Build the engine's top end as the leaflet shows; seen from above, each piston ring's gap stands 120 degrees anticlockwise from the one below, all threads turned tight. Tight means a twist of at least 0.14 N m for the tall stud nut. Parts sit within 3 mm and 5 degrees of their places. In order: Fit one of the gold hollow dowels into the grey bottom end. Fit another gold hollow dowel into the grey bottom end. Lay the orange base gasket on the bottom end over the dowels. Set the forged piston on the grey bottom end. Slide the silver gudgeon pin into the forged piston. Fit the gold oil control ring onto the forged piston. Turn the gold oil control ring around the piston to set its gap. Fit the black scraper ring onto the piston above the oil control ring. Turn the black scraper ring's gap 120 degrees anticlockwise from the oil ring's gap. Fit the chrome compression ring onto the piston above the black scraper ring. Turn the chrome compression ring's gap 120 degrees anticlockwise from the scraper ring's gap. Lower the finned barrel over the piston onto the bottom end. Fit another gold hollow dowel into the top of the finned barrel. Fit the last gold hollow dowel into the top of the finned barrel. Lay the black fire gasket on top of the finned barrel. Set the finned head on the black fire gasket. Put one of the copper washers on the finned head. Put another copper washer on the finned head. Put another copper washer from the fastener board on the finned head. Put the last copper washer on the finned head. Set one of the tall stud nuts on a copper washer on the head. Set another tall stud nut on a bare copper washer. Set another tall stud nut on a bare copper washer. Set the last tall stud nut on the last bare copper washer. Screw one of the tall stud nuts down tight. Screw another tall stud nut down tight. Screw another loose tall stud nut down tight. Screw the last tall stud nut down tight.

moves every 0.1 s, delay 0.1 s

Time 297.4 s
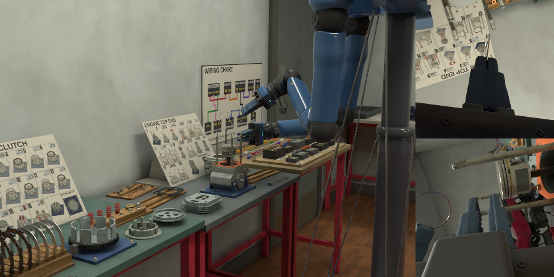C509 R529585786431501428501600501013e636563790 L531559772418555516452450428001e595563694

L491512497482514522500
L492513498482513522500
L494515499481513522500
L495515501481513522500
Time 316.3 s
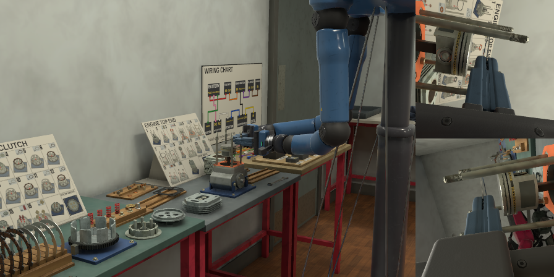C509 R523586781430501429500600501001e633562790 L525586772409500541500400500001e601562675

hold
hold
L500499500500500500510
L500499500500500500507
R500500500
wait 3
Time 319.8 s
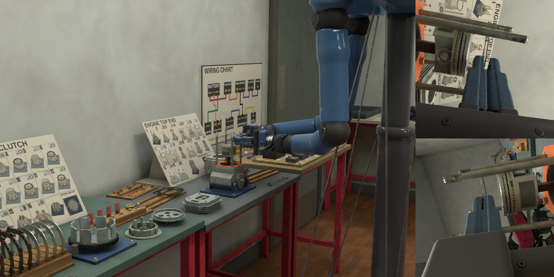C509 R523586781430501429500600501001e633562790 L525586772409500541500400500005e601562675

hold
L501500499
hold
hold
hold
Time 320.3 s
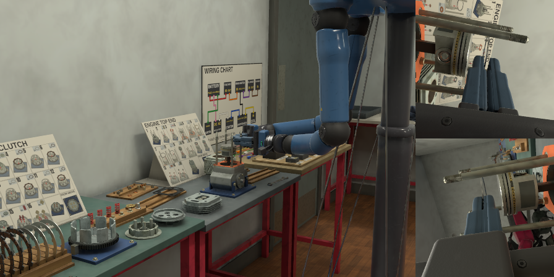C509 R523586781430501429500600501001e633562790 L525586772409500541500400500005e601562675

L500499500500500500495
hold
L500500500
hold
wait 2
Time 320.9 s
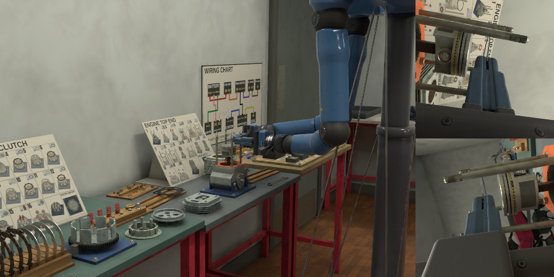C509 R523586781430501429500600501001e633562790 L525586772409500541500400500001e601562675

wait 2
R500500500500499499500
R500501501 L500500499500501500500
R500501501500498500500 L501501498500502500500
R500502502500497500500 L501501497501503500500
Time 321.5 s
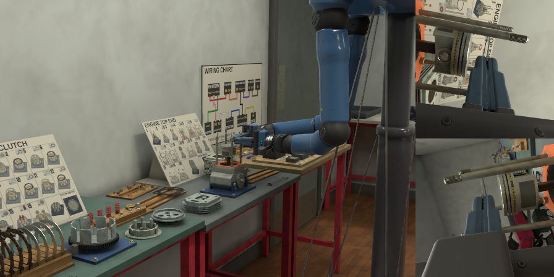C509 R523586781430501428501600501001e633562791 L525586772409501542499400500001e601562675

R499502503500496499500 L501501497501504499500
R499502504501496499500 L501502496500504499500
R499502504501497499500 L500502495500504500500
R499502505501497499500 L501502495500504500500
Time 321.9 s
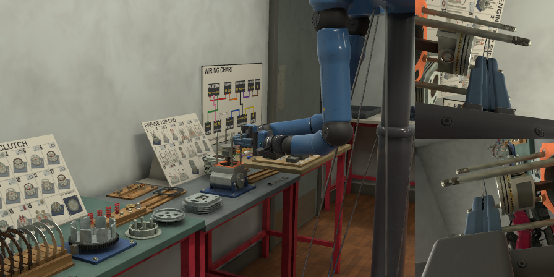C509 R523587782435502424502600501001e629562793 L525587772412501547498400500001e602561672

R499502506500497500500 L501502495500503499500
R499502506500498500500 L501502494500502499500
R499501505501499500500 L501501494501501500500
R499501505501500500500 L501501494501500500500
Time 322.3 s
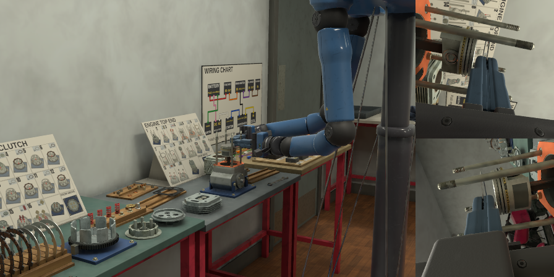C509 R522588782440502420502600501001e625561795 L525588771415502553497400500001e604561670

hold
L501500495500499500500
hold
hold
R498501506 L500500496
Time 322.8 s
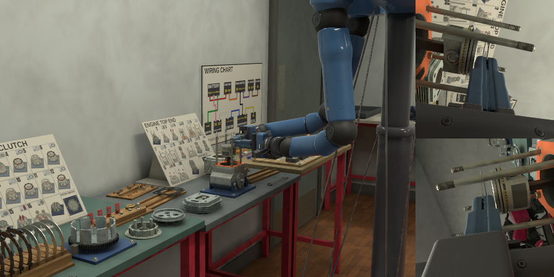C509 R522588782441502419502600501001e624560795 L525588771416502554497400499001e605561670

L500501496
R498502505 L500501496
R498502505 L500502495
R498502505501501499500
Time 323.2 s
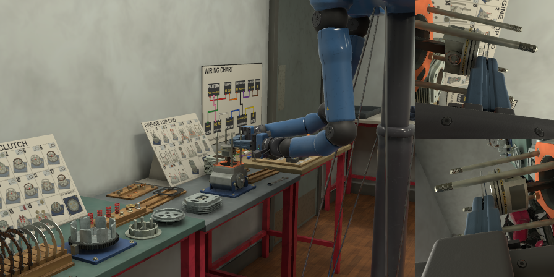C509 R522589782441502419503600501001e624560796 L525589771416502554497400499001e605561670

L500501495
R499502505 L500502496
L501502496501499499500
R499502505501502500500 L501502496
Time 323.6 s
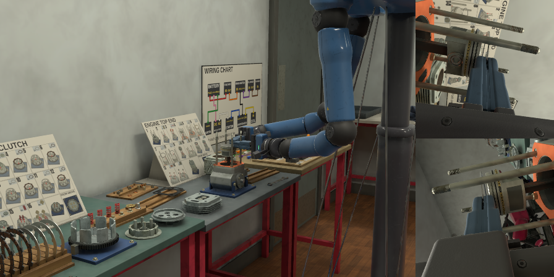C509 R522590782442503419504600501001e623560796 L524590771416502554497400499001e605561671

R499502505 L501502495
R499502505 L501502495
hold
R499501505
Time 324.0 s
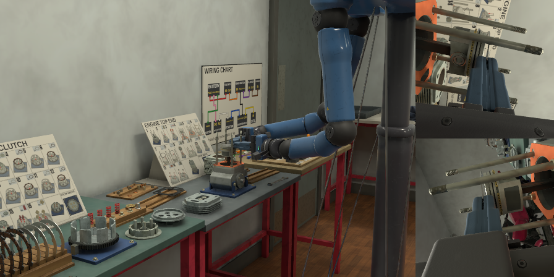C509 R522590782441503419504600501001e623560796 L524590771416502555496400499001e605561671

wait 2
R499501505 L501501495
L501502495
R499501505
R499502505 L501502495
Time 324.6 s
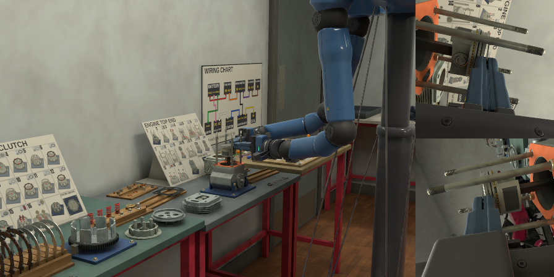C509 R522591782441503419504600501001e623560796 L524591771416502555496400499001e605561671

hold
R499501505 L501501495
R499502505 L501502495
R499502505502502501500
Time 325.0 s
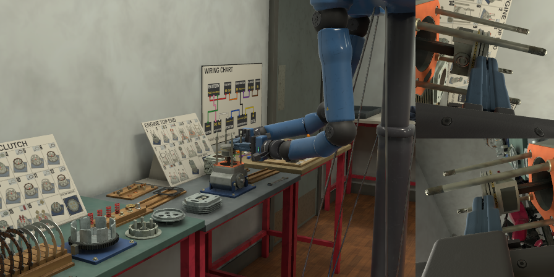C509 R522591782441503419504600501001e623560796 L524591771416502555496400499001e605561671

R499502505 L501502495
R499502505501501501500 L501502495501498501500
R499502505 L501502495500498502500
R498502505501502501500 L500502495
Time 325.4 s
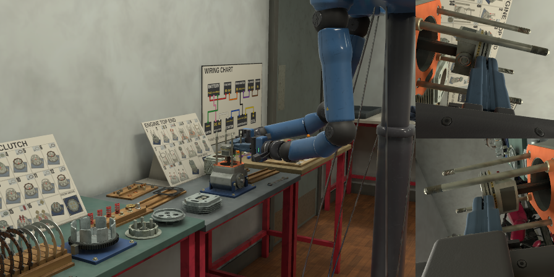C509 R522592782442503419502600502001e622560796 L525592771416501554497400498001e604561671

R498503504501502502500 L500502495500499501500
L501503494500499502500
hold
R499500505
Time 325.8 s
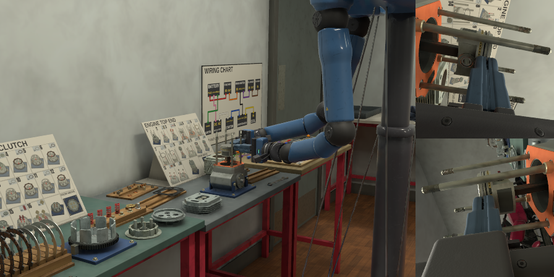C509 R522593782441502419501600502001e622560797 L525593771416500555500400499001e604561672

R499500506500502501500
hold
hold
hold
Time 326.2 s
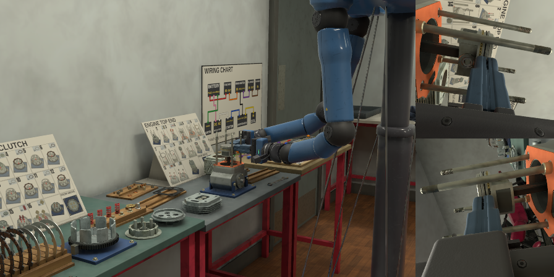C509 R522593782441501419500600501001e622560797 L525593771416499555500400499001e604561672

R499499505
L500499495
hold
hold
hold
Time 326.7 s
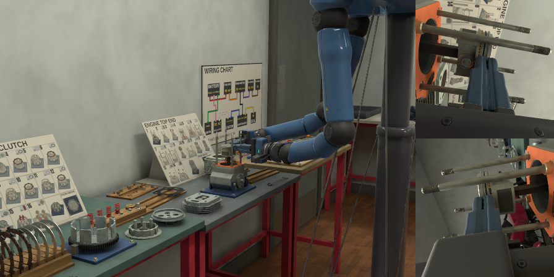C509 R522593782441501419500600501001e622560797 L524593771416499555500400499001e604561672

R500500500500500500500 L500500500500500500500
hold
hold
hold
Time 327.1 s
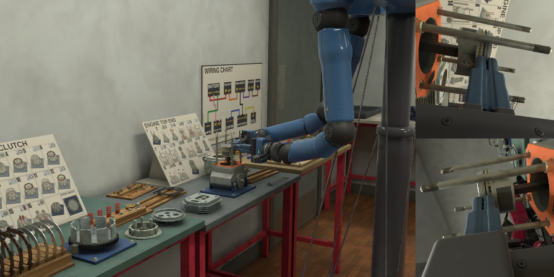C509 R522593782441501419500600501001e622560797 L525593771416500555500400499001e604561672

R500500500500500500500 L500500500500500500500
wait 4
R500500500
hold
hold
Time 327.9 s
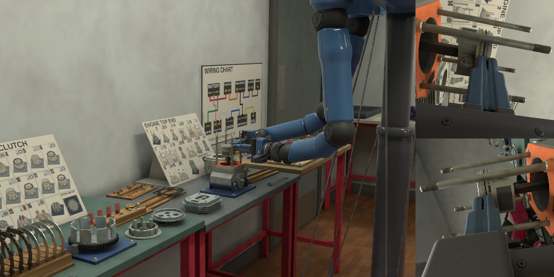C509 R522593782441501419500600501001e622560796 L525593771416500555500400499001e604561672

hold
R500500500500500500511 L500500500500500500511
hold
hold
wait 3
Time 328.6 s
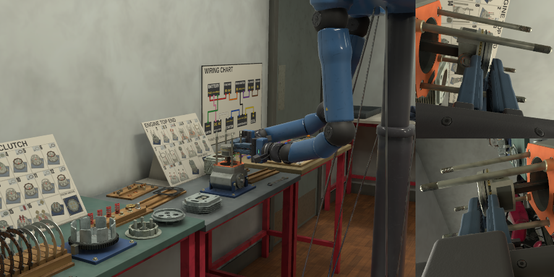C509 R522593782441501419500600501012e622560796 L525593771416500555500400499012e604561672

hold
hold
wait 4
R499499500501501500500
R499499500502502500500
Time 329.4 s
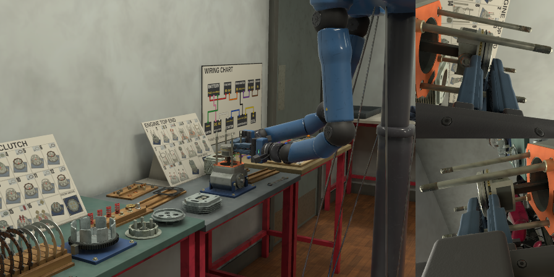C509 R522593782441501419500600501012e622560796 L525593771416500555500400499012e604561672

hold
hold
hold
R505500511 L508500492501498500500
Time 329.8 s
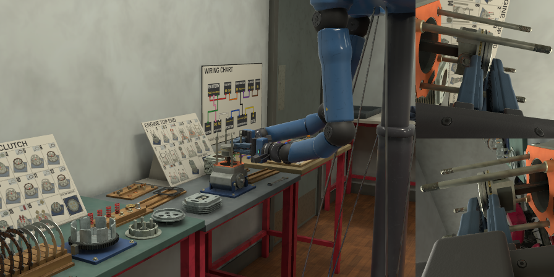C509 R522592782440502420500600502012e623560796 L525593771416500555500400499012e604561672

R510499522501500500500 L515499485501498500540
R515498526506499500500 L515499487500500500540
R520498527511498500500 L510500492500500500540
R525497531518499500500 L505500496500500500540
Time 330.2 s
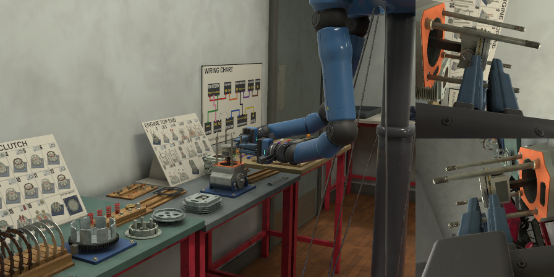C509 R527592791441507420500600509012e625560797 L530593766416500554500400499012e605560667

R529495535523500499500 L501500500500500500540
R532493537527500497500 L500500501500500500540
R533492537529502496500 L500500500500500500530
R534491538530504495500
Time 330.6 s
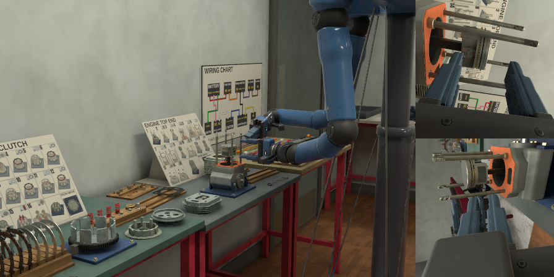C509 R540590807441537428503590544012e632562796 L531593766416499554500400499052e605560666

R535490537531505493500
R536489537531508491500
R536488538530510490500
R537487538528512489500
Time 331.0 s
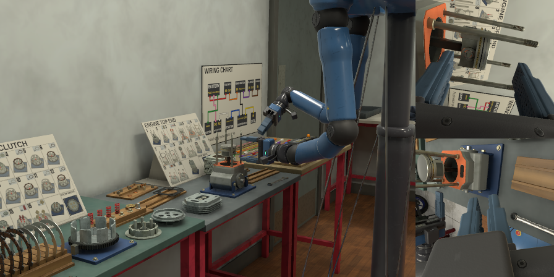C509 R556585824441570460518559578012e640563789 L531593766416499554500400499071e605560666

R538486537527514489500
R539485537526515489500
R540484536523515489500
R542484535520515490500
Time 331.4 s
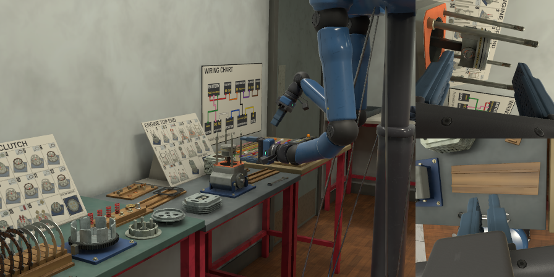C509 R571580839449586499540525588012e646563783 L530593766416499554500400499071e605560666

R542484533518515491500
R538486528515513492500
R533488523512511494500
R525491517509509496500
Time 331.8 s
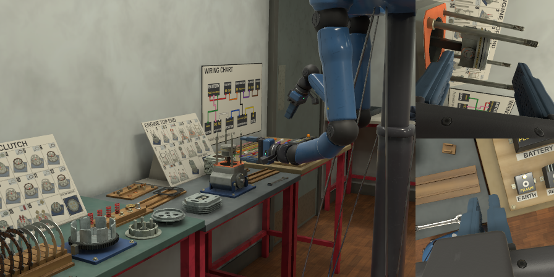C509 R591572855465587535561493579012e649562778 L531593766416499554500400499071e605560666

R516495511505506497500
R508498506503503498500
hold
hold
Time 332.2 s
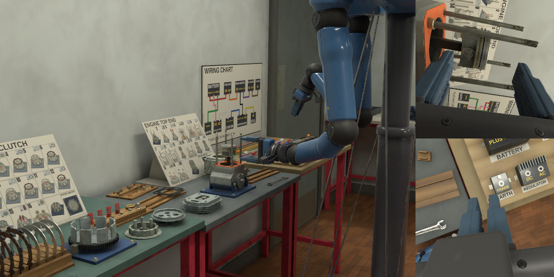C509 R597570859471585543567485573012e649562776 L531593766416499553500400499071e605560666

hold
B500500501
B499502509
B497507525
B496511541
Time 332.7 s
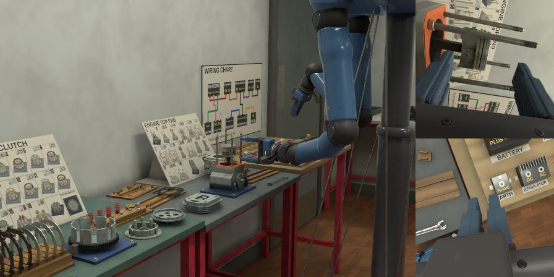C509 R595570858471585543566485574012e649562776 L530593765415499553500400499071e605560665

B494514554
B493516562
B493517564
B494516560
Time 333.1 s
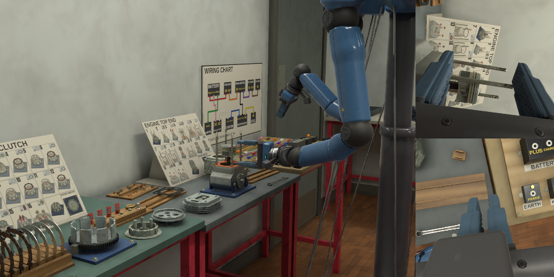C509 R578570846466585539556485582012e641562770 L526593745409500541500400499071e616560655

R501500501 B494513552
B495510539
B497505523
hold
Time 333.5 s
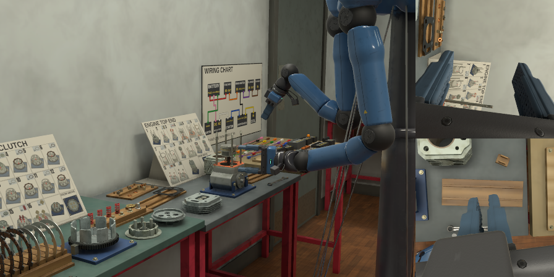C509 R558570825459585532540485591012e635562764 L525593715403499523500400498071e628560645

hold
hold
hold
hold
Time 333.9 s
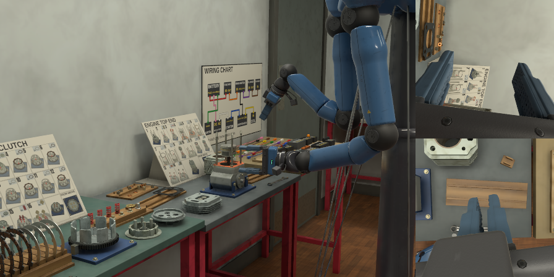C509 R556570824458585531538485591012e634562763 L525593714402499522500400499071e629560645

hold
L494498495504496499500
L485496491508491497500
L477493491513486494500
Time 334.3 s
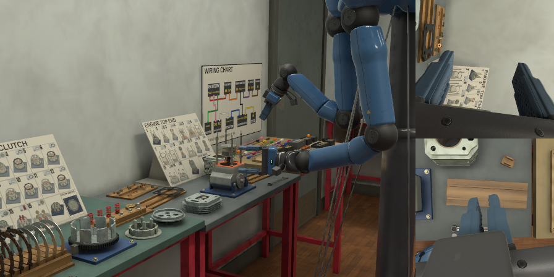C509 R556570824458585531538485591012e634562763 L524592713402500520500400496071e628560645

L472489494517482492500
L472483502520478489500
L476480510521476486500
L482480520521477483500
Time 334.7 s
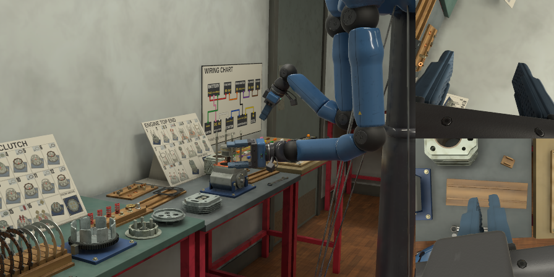C509 R556570824458585531538485591012e634562763 L513587711401509494493405470071e621562655

L486480528520479480500
L491480534519481477500
L495482539519483475500
L499483543518485473500
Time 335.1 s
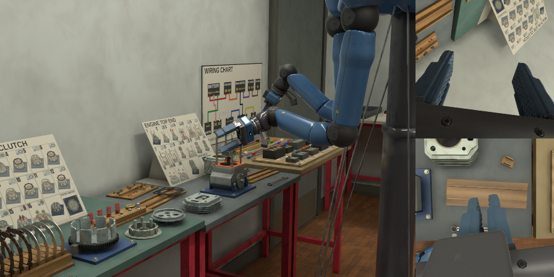C509 R556570824458585531538485591012e634562763 L506578722414543471482423439071e604562676

L502484546517488471500
L505485550516492470500
L509488553515496470500
L513493555514499471500
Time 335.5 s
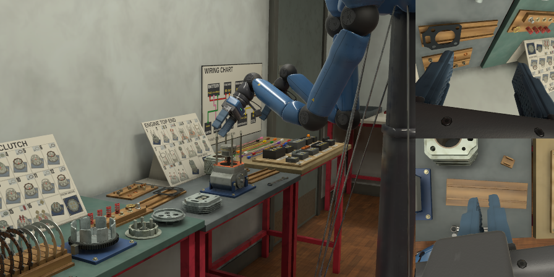C509 R556570824458585531538485591012e634562763 L507571743447581475468453417071e585551699

L516498554513502472500
L518506548511504476500
L519514539509504480500
L516521526507504485500
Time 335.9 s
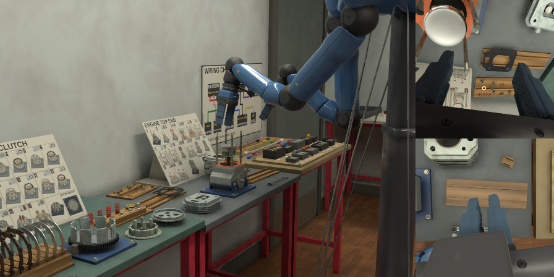C509 R556570824458585531538485591012e634562763 L513570767484598492454486412071e572536713

L512526515505503491500
L506532506503501496500
L502535501
L500531499
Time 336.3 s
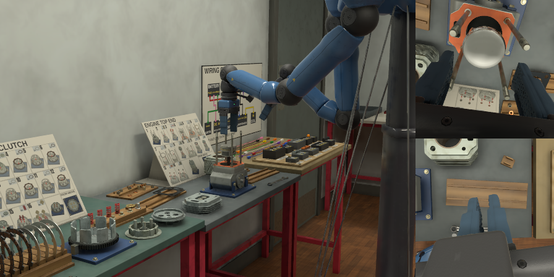C509 R556570824458585531538485591012e634562763 L518581775500600500449500414071e570533715

L500523499
L500512500
hold
hold
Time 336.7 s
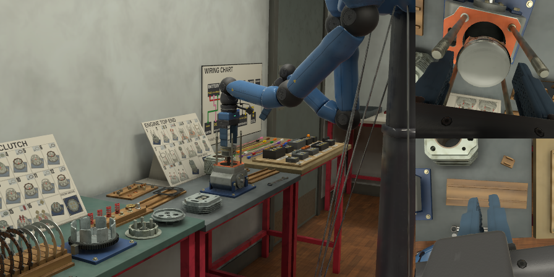C509 R556570824458585531538485591012e634562763 L518591775500600500449500414071e570534714

hold
L500501499500494500500
L500502500500488500500
L500502500500484500500
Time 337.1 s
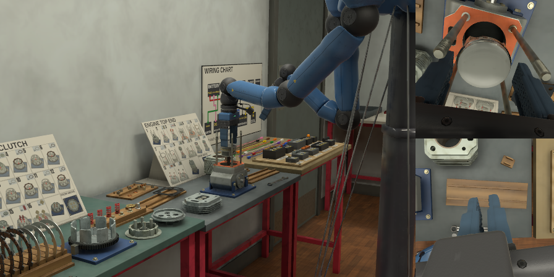C509 R556570824458585531538485591012e634562763 L518591775500600500455500411071e570534714

L499502500500482500500
L499503500500486500500
L500503500500492500491
L501502500500496500500
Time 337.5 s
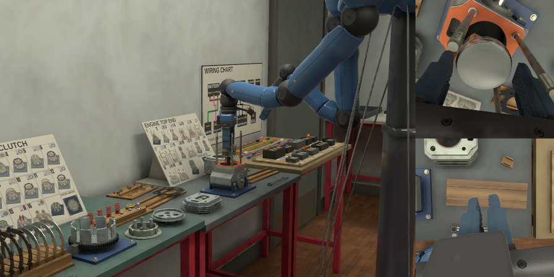C509 R556570824458585531538485591012e634562763 L518592775500600500475500403071e570534714

hold
hold
hold
hold
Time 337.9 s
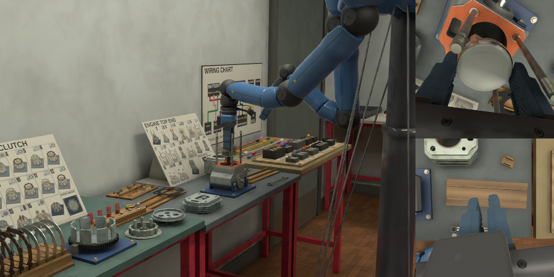C509 R556570824458585531538485591012e634562763 L518593775500600500478500402063e570534714

L500499499500502500500
L500499499500512500500
L501500500500523500500
L501500500500527500500
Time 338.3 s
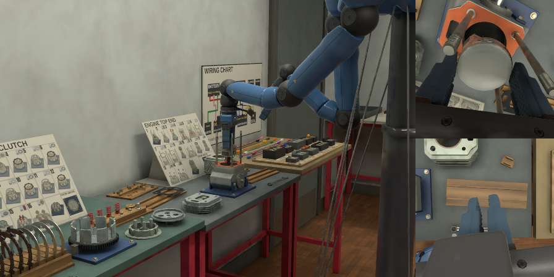C509 R556570824458585531538485591012e634562763 L518593775500600500466500406063e570534714

L501500499500528500500
L501499499500528500500
L500499499500526500500
L500500500500515500500
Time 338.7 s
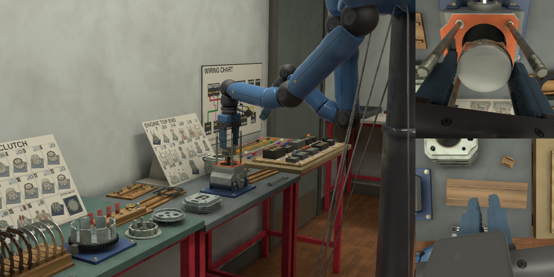C509 R556570824458585531538485591012e634562763 L518593775500600500430500429063e570534714

L500500500500505500505
hold
hold
hold
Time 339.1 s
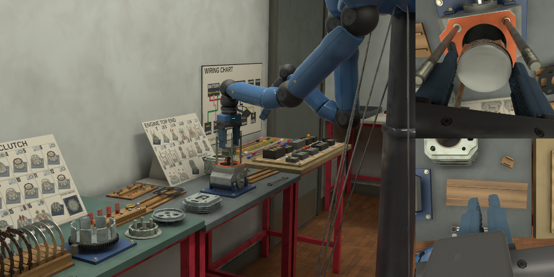C509 R556570824458585531538485591012e634562763 L518593775500600501423501436063e570534714

hold
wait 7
L500500501
L499500502500500500494
hold
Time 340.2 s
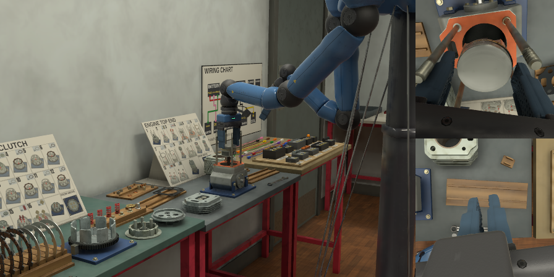C509 R556570824458585531538485591012e634562763 L518593775500600501424501435068e570534714

hold
hold
hold
hold
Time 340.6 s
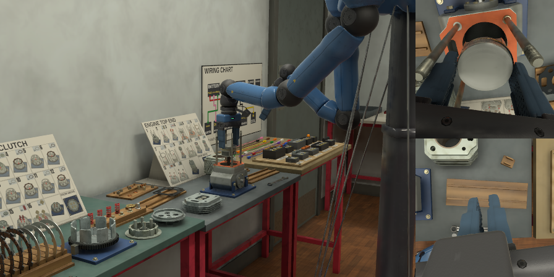C509 R556570824458585531538485591012e634562763 L518593775500600500424501435063e570534714

hold
L501500499
L502500498
hold
L501499499500500500505
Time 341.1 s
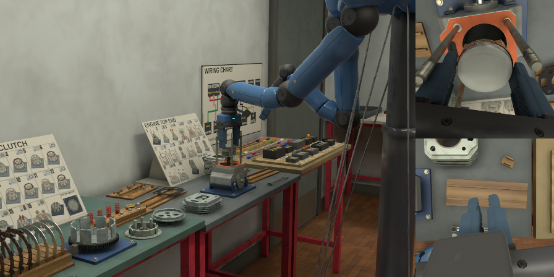C509 R556570824458585531538485591012e634562763 L519593775500600500424501435063e570534714

L500499500
hold
hold
hold
hold
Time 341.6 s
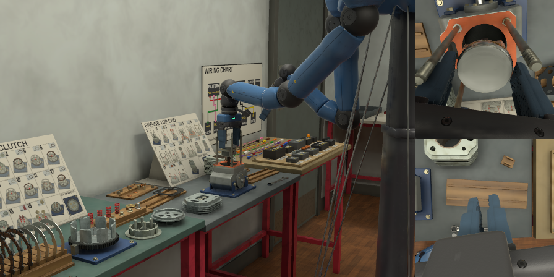C509 R556570824458585531538485591012e634562763 L519593775500600500424501435068e570534714

hold
hold
L499500501500482500500
L499500501500468500494
L499500501500477500500
